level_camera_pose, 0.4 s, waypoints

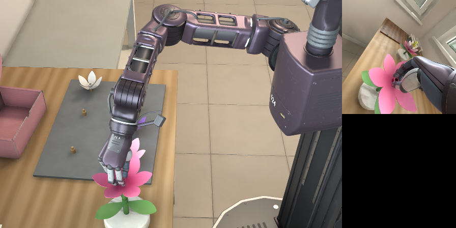R -114 833 676, 3 100 -2, -39 -1 -92, 8, tips 13 29 104, 20 50 106, 5 49 105, -9 36 47, -18 35 43. Base. Camera 1003, 0 68 73, 100 0 0
R471708419503600498461499408008t500500500i500500500m500500500r500500500l500500500 B500500500

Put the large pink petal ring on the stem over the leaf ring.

R471715419503600498461500408000t501507498i500495498m500498499l501499500
